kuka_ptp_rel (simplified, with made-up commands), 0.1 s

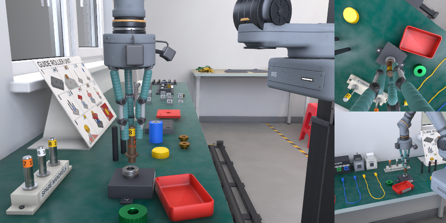R joints 0 -15 32 117 -14 37 -53, 537 72 909, 0 -4 -100, -88 47 -2, 17. Torso joints 781. Base. Camera 589 672 1082, -20 -96 -21, -98 21 0

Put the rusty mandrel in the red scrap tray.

PTP_REL {A1 -3.01, A2 -0.41, A3 -0.34, A4 0.45, A5 -5.85, A6 2.63, A7 6.84}
GRIP(9.2)
